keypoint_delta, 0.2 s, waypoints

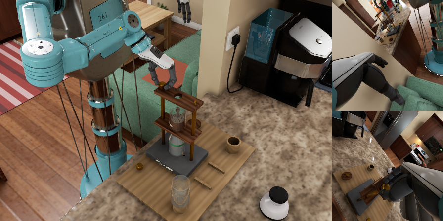R -18 611 832, 0 100 0, 94 0 -35, 20, tips 16 29 124, 21 64 125, 4 65 125. L 81 695 1531, 0 100 0, -26 0 97, 96, tips 15 12 123, 21 -106 124, 4 -106 125. Base. Camera 938, -1 66 75, 100 1 0

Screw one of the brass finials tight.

R498500499494500471506500533t499497500i500504500m500504500 L499500500500501500502500500 B500500500
